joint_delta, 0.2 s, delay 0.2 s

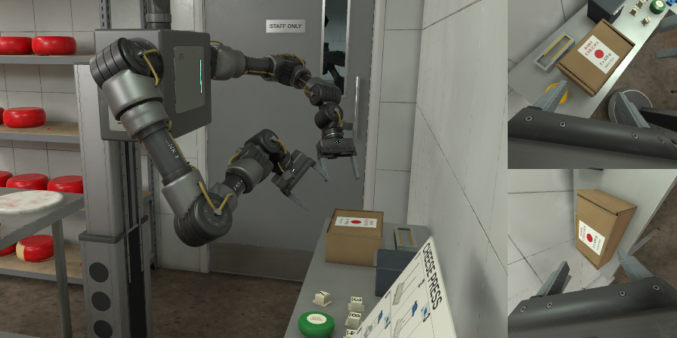R joints 30 11 -66 118 -3 -81 -43, 471 57 182, 65 38 -66, -56 -34 -75, 90. L joints 83 56 -104 110 -37 -2 -105, 527 244 184, 27 -52 -81, -89 -45 -1, 90. Torso joints 891. Base. Camera 623 -1281 571, -23 94 -24, 97 24 0

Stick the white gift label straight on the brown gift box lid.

done
